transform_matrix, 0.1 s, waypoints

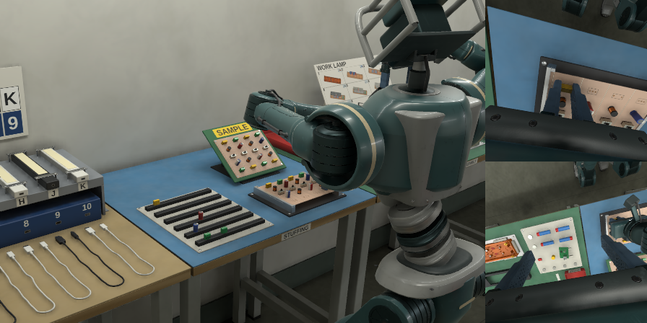R 311 -332 309, 0 0 -100, 0 100 0, 110. L 369 -134 34, 0 0 -100, 0 100 0, 17. Base. Camera -688 1099 732, 71 -60 -37, -64 -77 3
right matrix: -1.000 0.000 0.000 0.311 0.000 1.000 0.000 -0.332 0.000 0.000 -1.000 0.309; gripper: 0.110
left matrix: -1.000 -0.003 0.002 0.369 -0.003 1.000 0.005 -0.134 -0.003 0.005 -1.000 0.034; gripper: 0.017
base: 0.000 0.000 0.000

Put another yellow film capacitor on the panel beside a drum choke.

right matrix: -1.000 0.000 0.000 0.312 0.000 1.000 0.000 -0.332 0.000 0.000 -1.000 0.309
left matrix: -1.000 -0.005 0.002 0.369 -0.005 1.000 0.005 -0.134 -0.002 0.005 -1.000 0.034; gripper: 0.026
